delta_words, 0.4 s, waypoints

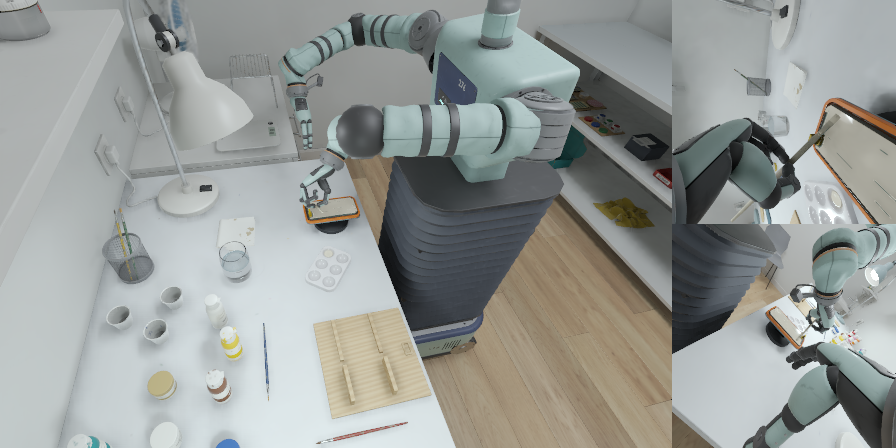R -71 630 948, 0 100 0, 22 0 -98, 81, tips 13 -16 101, 18 94 102, 3 95 103. L -28 658 661, 14 81 -57, 97 -1 23, 0, tips 15 -30 91, 16 -45 91, 5 -38 54. Base. Camera 756, 3 73 68, 100 -4 0

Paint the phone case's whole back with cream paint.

R right 0t500500500i500501500m500500500 L right 53 away 9 tipaway 0t500497499i501503498m500500500
